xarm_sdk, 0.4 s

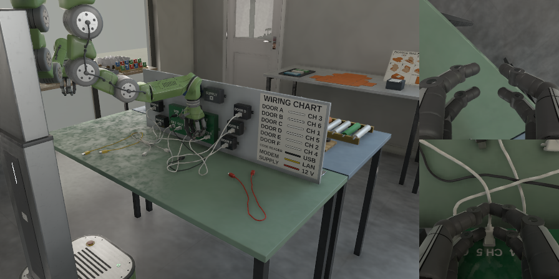R 516 -314 80, 8 0 -100, -4 100 0, 0, tips 19 -4 146, 18 5 146, -18 12 146, -18 -12 146. L 348 503 186, 0 -1 -100, 72 69 0, 24, tips 19 20 147, 18 -20 147, -18 -20 147, -18 21 147. Base. Camera -581 -1344 665, 70 60 -37, 65 -76 0
right.set_servo_cartesian([515.9, -314.1, 80.4, -180.0, 4.4, -177.6])
right.set_gripper_position(0)
right.move_thumb(19.0, -4.1, 146.0)
right.move_index(18.4, 5.3, 146.0)
right.move_middle(-18.4, 11.5, 146.0)
right.move_ring(-18.4, -11.5, 145.5)
left.set_servo_cartesian([348.1, 503.1, 185.7, -180.0, 0.4, 134.0])
left.set_gripper_position(161)
left.move_thumb(18.6, 19.9, 146.7)
left.move_index(18.4, -19.9, 146.5)
left.move_middle(-18.4, -20.1, 146.6)
left.move_ring(-18.4, 20.6, 146.6)
base.move(0.0, 0.0, 0.0)

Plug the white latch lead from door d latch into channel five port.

right.set_servo_cartesian([516.3, -314.3, 82.6, -180.0, 4.5, -177.5])
right.set_gripper_position(106)
right.move_thumb(18.8, -20.0, 146.4)
right.move_index(18.4, 19.0, 146.3)
right.move_middle(-18.4, 19.3, 146.6)
right.move_ring(-18.4, -19.3, 146.2)
left.set_servo_cartesian([348.2, 503.3, 185.5, -180.0, 0.4, 134.0])
left.set_gripper_position(162)
left.move_thumb(18.6, 20.5, 147.0)
left.move_index(18.4, -20.2, 146.2)
left.move_middle(-18.4, -20.6, 147.1)
left.move_ring(-18.4, 21.0, 147.0)
base.move(-0.1, 0.0, 0.0)
